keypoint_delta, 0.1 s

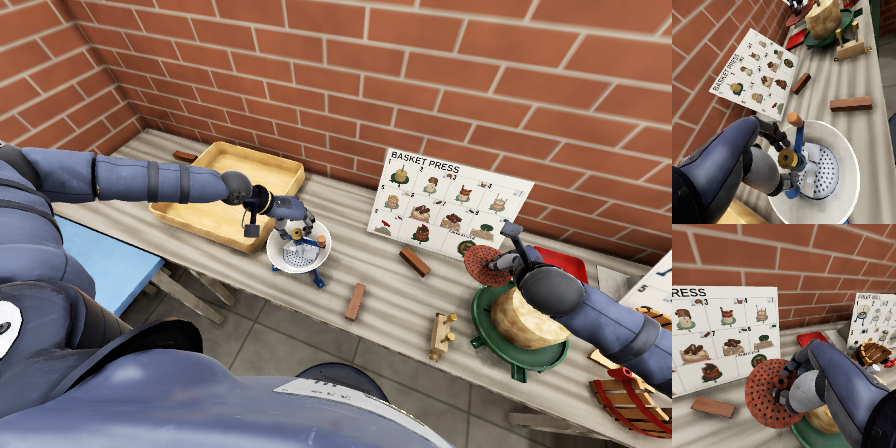R 372 544 271, -20 91 37, 88 0 48, 7, tips 15 32 124, 15 62 125, 7 45 63, -10 43 56, -22 41 51. L -110 586 381, 0 100 0, -96 0 -30, 38, tips 15 -20 125, 23 -73 126, 6 -73 126, -10 -40 66, -21 -39 60. Base. Head 17 55. Camera 1542, 0 82 57, 100 0 0

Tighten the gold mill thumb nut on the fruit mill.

R500499500506501503494501496t501511497i501488496m500500500r500500500l500500501 L501500499501499486499499513t500500500i500499500m500500500r500500500l500500500 B500500500
